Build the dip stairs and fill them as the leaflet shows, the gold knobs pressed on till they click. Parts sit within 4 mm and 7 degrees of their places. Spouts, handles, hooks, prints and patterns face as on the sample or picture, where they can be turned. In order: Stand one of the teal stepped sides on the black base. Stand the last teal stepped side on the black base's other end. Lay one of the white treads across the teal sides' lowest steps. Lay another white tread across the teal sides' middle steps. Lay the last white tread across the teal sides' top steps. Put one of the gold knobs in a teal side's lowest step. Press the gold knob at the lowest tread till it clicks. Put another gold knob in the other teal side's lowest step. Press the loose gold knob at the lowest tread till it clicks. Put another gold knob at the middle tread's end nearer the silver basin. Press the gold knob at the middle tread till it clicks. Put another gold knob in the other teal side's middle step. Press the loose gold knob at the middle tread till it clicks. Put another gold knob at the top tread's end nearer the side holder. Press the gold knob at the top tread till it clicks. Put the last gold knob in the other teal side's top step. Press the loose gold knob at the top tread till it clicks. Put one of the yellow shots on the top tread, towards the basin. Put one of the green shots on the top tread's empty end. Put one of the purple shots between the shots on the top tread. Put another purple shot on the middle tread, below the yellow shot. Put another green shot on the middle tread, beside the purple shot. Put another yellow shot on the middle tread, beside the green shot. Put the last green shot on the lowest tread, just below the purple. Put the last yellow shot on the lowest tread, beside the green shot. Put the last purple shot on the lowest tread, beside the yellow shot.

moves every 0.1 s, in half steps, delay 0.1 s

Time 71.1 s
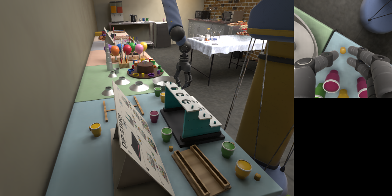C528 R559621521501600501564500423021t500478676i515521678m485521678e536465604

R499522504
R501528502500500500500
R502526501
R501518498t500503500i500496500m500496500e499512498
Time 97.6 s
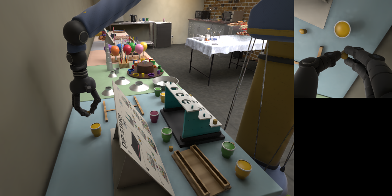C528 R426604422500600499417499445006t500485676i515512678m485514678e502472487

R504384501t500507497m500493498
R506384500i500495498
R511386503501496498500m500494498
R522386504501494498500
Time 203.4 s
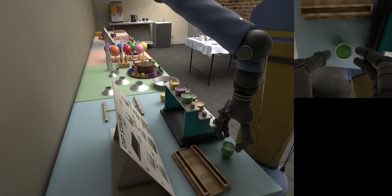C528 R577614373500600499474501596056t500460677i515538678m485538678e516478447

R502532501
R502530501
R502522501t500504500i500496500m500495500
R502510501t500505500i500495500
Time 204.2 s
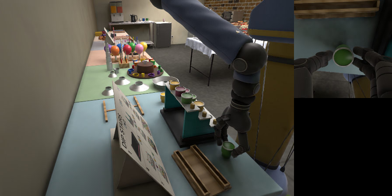C528 R577622373500600499474501596043t500466677i515532678m485532678e517484447

Rt500501500i500495500m500499500
Rt500502499i500499499m500498499
Rt500506498i500497499m500496499
R502496501t500507498m500495499
R502484501
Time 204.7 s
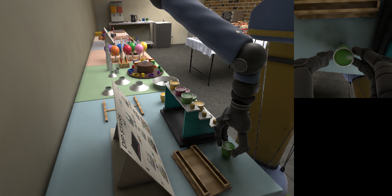C528 R577622373500600499474501596040t500468677i515530678m485530678e517484447

R502468501i500496499
R504440501
R501416504m500495499
R498396514t500507498i500495499m500494498e480432517
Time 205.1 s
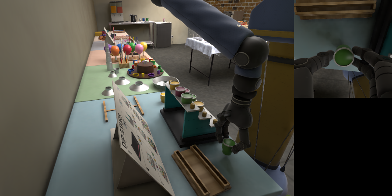C528 R577616373500600499474501596039t500469676i515530678m485530678e516480448

R497392530t500508498i500494499m500493498e477428529
R494396546e472430546
R489406564
R484422581502502499500
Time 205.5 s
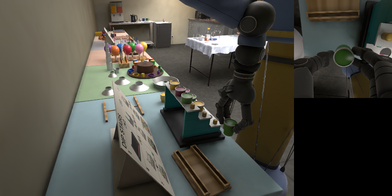C528 R576594379500600499474501596038t500469676i515530678m485530678e511465454

R482436593
R481452603502502501500
R480464607500502500500
R479472611e474476613
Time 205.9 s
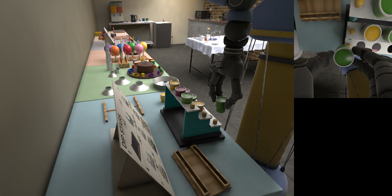C528 R572581398500600499475501597038t500469676i515530678m485530678e504456472

R479472611502502501500
R482476609502504501500
R481484611
R480500607502502499500
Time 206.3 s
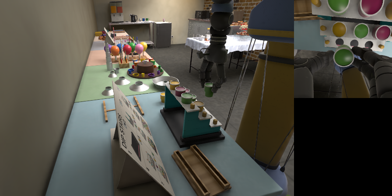C528 R567575421500600498477502597038t500469676i515530678m485530678e500452496

R483522599502502499500e500516619
R486550581e504532597
R490570562e507546573
R495582538e505554547
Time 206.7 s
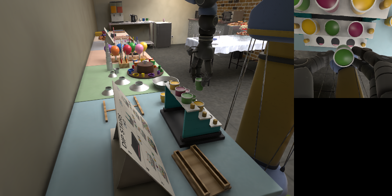C528 R563580442501600498478502597038t500469676i515530678m485530678e500455520

R498578520
R502564509
R501538502
R502516501
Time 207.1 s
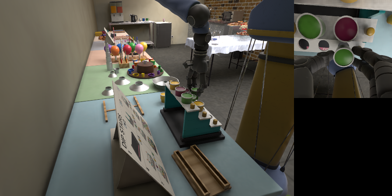C528 R561596448501600499478501598038t500469676i515530678m485530678e500466525

hold
hold
hold
hold
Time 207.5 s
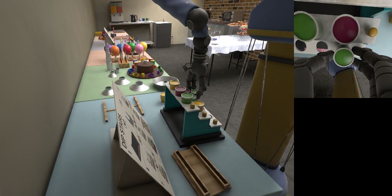C528 R561599448501600499478501598038t500469676i515530678m485530678e501468525

hold
hold
R504496499
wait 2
R502498499
hold
R502500499
R502506501
R501512502
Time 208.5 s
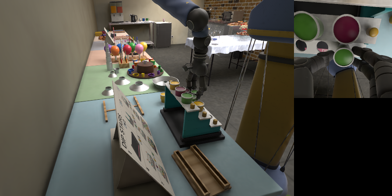C528 R561599447501600499478501598038t500469676i515530678m485530678e501468525

R501514502
R502516501
R502520499
R502522499
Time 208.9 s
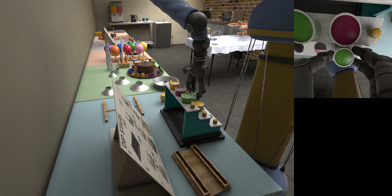C528 R561602448501600499478501598038t500469676i515530678m485530678e501470525

R504520499
R504512499e501506502
R502504501e501498504
hold
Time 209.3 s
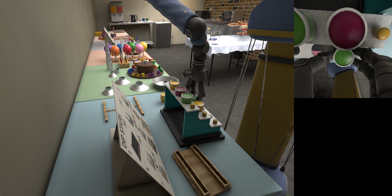C528 R561607448501600499478501598038t500469676i515530678m485530678e501473524

hold
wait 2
R502496499t500505499i500496499m500496499
Rt500501500i500499500m500499500
Rt500499500i500501500m500501500
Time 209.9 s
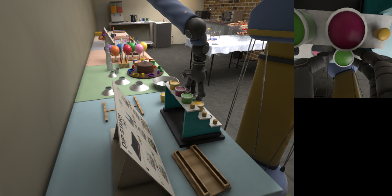C528 R561607448501600499478501598038t500469676i515529678m485529678e501472524

R502496499t500498500i500502500m500502500
Rt500497500i500504500m500504500
hold
hold
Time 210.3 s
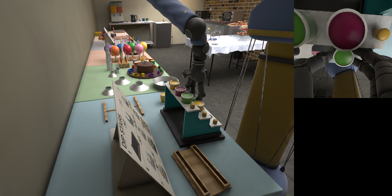C528 R561607448501600499478501598043t500466677i515532678m485532678e501472524

R504484499
R504468499t500496500i500504500m500504500
R502446501t500495500i500505500m500505500
R499428504m500504500
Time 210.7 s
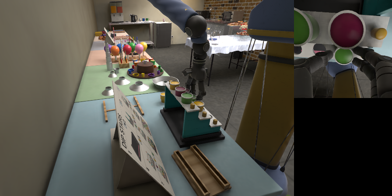C528 R561604447501600499478501598048t500464677i515534678m485535678e501471525

R490410514e500438542
R479404529
R460416551
R442442568502498501500
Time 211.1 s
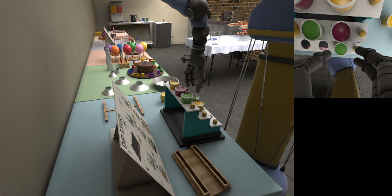C528 R558587451501600498478502598056t500460677i515538678m485538678e501459533

R430472579502496501500
R429494583e545490635
R427512582502498501500
R431524577502498501500
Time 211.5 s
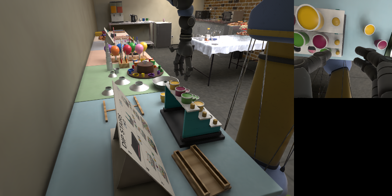C528 R544580466501600499476502597056t500460677i515539678m485538678e508454560

R436542573502496501500
R445556565
R457570552
R469580541e513520519
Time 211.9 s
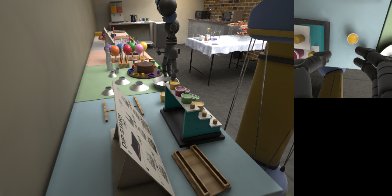C528 R530588481501600499474501597056t500460677i515539678m485538678e517457579

R480584525
R488580513
R498560506
R501538502
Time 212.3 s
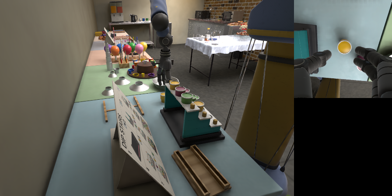C528 R525606488501600500474501597056t500460677i515539678m485538678e518462579

R502516501
hold
hold
hold
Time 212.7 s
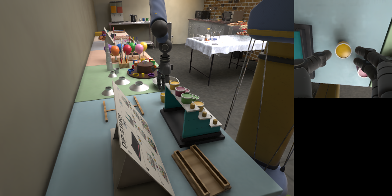C528 R525612488501600499474501597056t500460677i515539678m485538678e517464578

R502504499
R502514499500498500500
R502526499
R502532499
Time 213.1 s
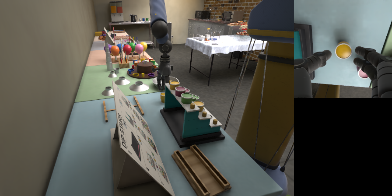C528 R525613488501600499474501596056t500460677i515539678m485538678e517465577

R502528501
R502520501t500504500i500496500m500496500e496504493
R502510501t500505500i500495500m500495500
R502502499t500505500i500495500m500495500
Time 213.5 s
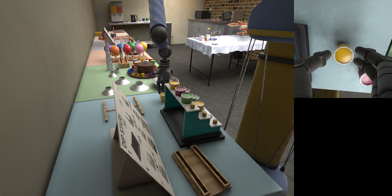C528 R525620488501600499473501596055t500461677i515538678m485538678e516467574

Rt500505500i500495500m500495500
Rt500505500i500495500m500495500
Rt500505500i500495500m500495500
Rt500501500i500495500m500499500
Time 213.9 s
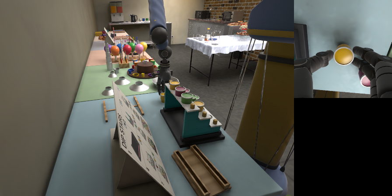C528 R525620488501600499473501596042t500467677i515532678m485532678e515467574

Rt500503499i500498499m500498499
Rt500506498i500497499m500496499
hold
R502486501i500496499
R504470501t500506499m500495499
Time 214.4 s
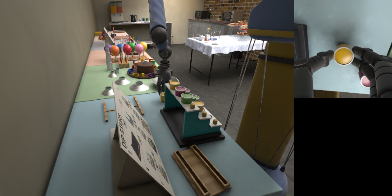C528 R524620488501600499473501596040t500468676i515531678m485531678e515467574

R502446499i500495499
R504424499
R502404499t500507499m500494499
R504392499t500507498i500494499e519462539
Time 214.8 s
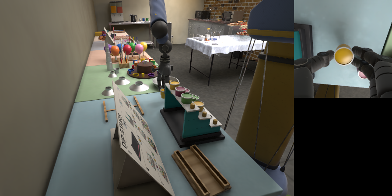C528 R525611488501600499473501596039t500469677i515530678m485530678e518464579

R507388492t500508498
R513390483i500494498m500494498
R524398468502502501500
R533406454
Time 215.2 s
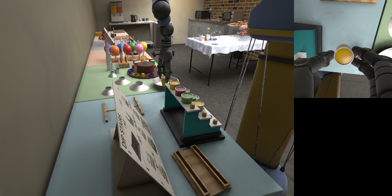C528 R526588487500600498473502596039t500469677i515530678m485530678e521457585

R545426434
R557446421501502498500e456474418
R563468415e451478400
R565482411501502498500e451486391
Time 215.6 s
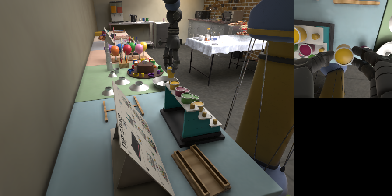C528 R534573474500600499475501597038t500469677i515530678m485530678e515452574

R566494411e455496380
R567500410500502500500e458498377
R567506410500504500500e465506374
R566508411e471508374
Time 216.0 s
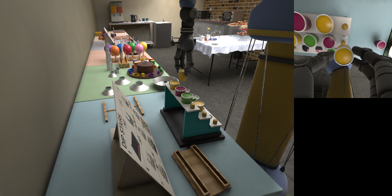C528 R547571456500600500476500597038t500469677i515530678m485530678e504449546

R563520417499502498500e481520382
R557534423498502499500e487526390
R548560439e494546408
R535568452
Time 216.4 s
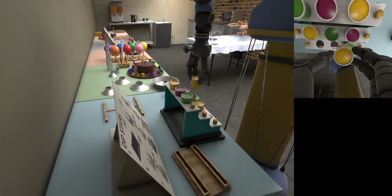C528 R560577438500600500478500598038t500469677i515530678m485530678e499453518

R523578471
R515574486
R508558494
R504536499
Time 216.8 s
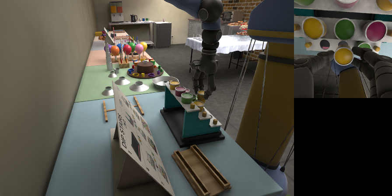C528 R565592431501600500478500598038t500469677i515530678m485530678e500464505

R504516499
R502502499
hold
hold
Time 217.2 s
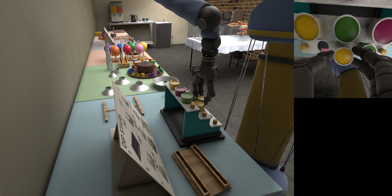C528 R565598430501600499478501598038t500469677i515530678m485530678e500468504

R502502501
R502508501
R502514499
R504514499
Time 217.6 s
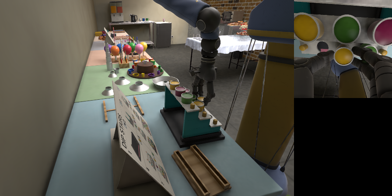C528 R565599430501600499478501598038t500469677i515530678m485530678e500469505

R504516501
R502520501
R502520499e503510505
R502516499e503506503
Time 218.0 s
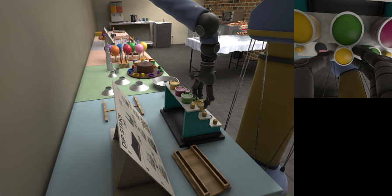C528 R565604430501600499478501598038t500469677i515530678m485530678e500472504

hold
R504502501
hold
hold
R502494499t500504499i500497500m500497500
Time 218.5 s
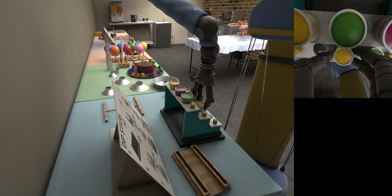C528 R565605430501600499478501598038t500469677i515530678m485530678e501473504

R502492499t500499500i500499500m500499500
Rt500498500i500501500m500501500
Rt500497500i500503500m500503500
hold
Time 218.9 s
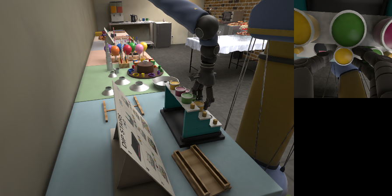C528 R565605430501600499478501598041t500467677i515531678m485531678e501473504

hold
R502486499t500499500
R502472501
R502450501
